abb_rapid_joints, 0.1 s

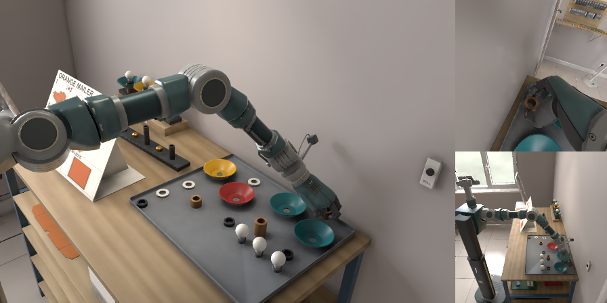R joints -42 102 -54 57 -66 30 -31, 32 -858 45, 12 -42 -90, -97 -26 -1, 23, tips 15 30 123, 24 67 125, 6 70 125, -10 41 57, -22 42 51. Torso joints 788. Base. Camera -663 -176 787, 76 -39 -52, -44 -90 3
MoveAbsJ [-42.4,102.3,-54.3,57.4,-65.8,29.6,-31.3], vmax, fine, tool0;
g_MoveTo 23.2;
Set_thumb [15.2,30.2,123.2];
Set_index [23.7,66.8,124.7];
Set_middle [5.7,70.0,124.9];
Set_ring [-9.8,41.1,56.8];
Set_little [-21.6,41.5,51.5];
Set_torso [788.3];
Set_base [0.0,0.0,0.0];

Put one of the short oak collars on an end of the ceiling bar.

MoveAbsJ [-41.4,109.5,-62.1,67.0,-61.5,24.2,-29.0], vmax, fine, tool0;
g_MoveTo 8.0;
Set_thumb [16.2,49.7,116.7];
Set_index [22.3,57.2,122.7];
Set_middle [5.7,57.3,120.7];
Set_ring [-10.3,42.6,55.9];
Set_little [-21.4,41.7,51.1];
